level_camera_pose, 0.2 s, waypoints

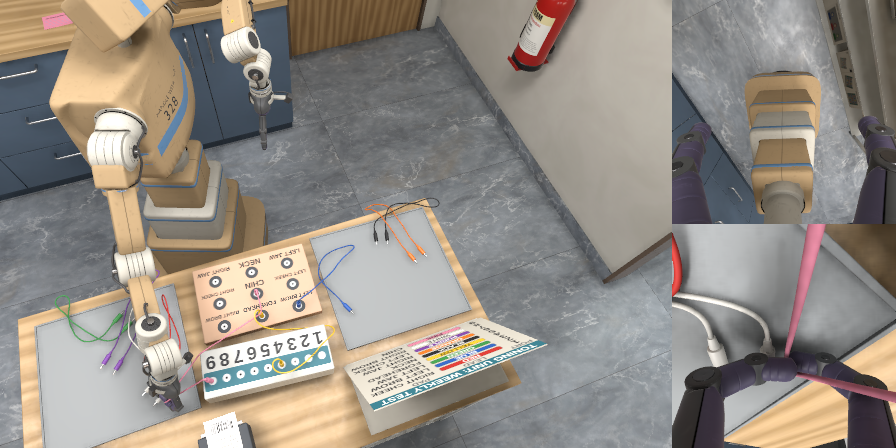R -394 1302 182, -20 94 -26, 79 0 -61, 0, tips 0 1 121, 0 10 133. L -172 1123 946, 0 100 0, 0 0 -100, 126, tips 0 75 146, 0 -74 147. Base. Camera 1310, 3 88 48, 100 -3 0
R402825296480594474579500439000t500500500i500500500 L457781486500600500500500400126t500500500i500500500 B500500500

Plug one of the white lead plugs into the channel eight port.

R400826295480594474579500438000t500496506i500485490
